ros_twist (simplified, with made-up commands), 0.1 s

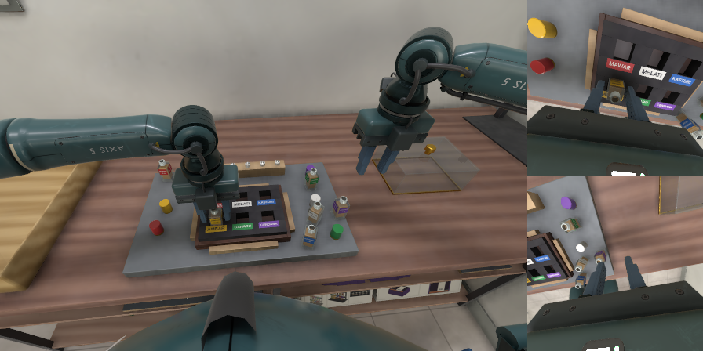R 425 -261 159, 0 1 -100, -1 -100 -1, 34. L 402 63 74, 0 0 -100, 0 -100 0, 38. Base. Camera 110 -8 478, 70 -7 -71, -10 -99 0

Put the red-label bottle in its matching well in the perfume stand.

right_twist: {linear: {x: 0.000, y: 0.000, z: 0.000}, angular: {x: 0.00, y: 0.00, z: 0.00}}
right_gripper: {position: 0.034}
left_twist: {linear: {x: 0.000, y: 0.000, z: 0.037}, angular: {x: 0.00, y: 0.00, z: 0.00}}
left_gripper: {position: 0.038}
cmd_vel: {linear: {x: 0.000, y: 0.000}, angular: {z: 0.00}}
